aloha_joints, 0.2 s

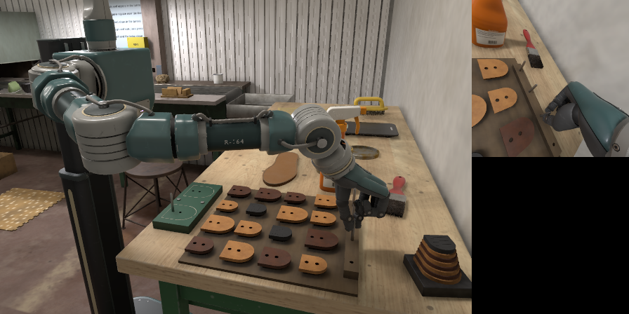R joints 83 30 -83 61 91 -54 -15, 721 -92 960, 0 -1 -100, 74 67 0, 0, tips 15 36 125, 16 53 126, 6 44 73, -10 40 65, -22 39 59. Torso joints 695. Camera 781 -703 1314, -42 84 -35, 90 44 -3
[1.446, 0.515, -1.444, 1.057, 1.583, -0.942, -0.254, 0.00, 0.015, 0.036, 0.125, 0.016, 0.053, 0.126, 0.006, 0.044, 0.073, -0.010, 0.040, 0.065, -0.022, 0.039, 0.059, 0.695]

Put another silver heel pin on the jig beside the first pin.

[1.445, 0.515, -1.445, 1.057, 1.583, -0.942, -0.254, 0.00, 0.015, 0.040, 0.124, 0.016, 0.055, 0.125, 0.006, 0.043, 0.074, -0.010, 0.040, 0.064, -0.022, 0.039, 0.058, 0.695]
